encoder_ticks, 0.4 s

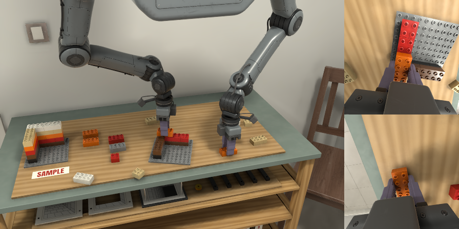R joints 32 37 -125 98 -13 -51 37, 71 -193 30, 0 0 -100, 100 0 0, 31. L joints 28 18 -91 87 -54 -55 28, 202 26 77, 0 -1 -100, -92 39 0, 31. Torso joints 698. Base. Camera -861 287 787, 83 -23 -50, -27 -96 -1
2408,2472,628,3162,1906,1473,2468,31,2368,2255,1010,3039,1429,1424,2361,31,698,0,0,2048

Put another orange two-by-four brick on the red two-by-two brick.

2408,2473,628,3165,1905,1471,2469,0,2367,2253,997,3020,1456,1430,2342,0,697,0,0,2048
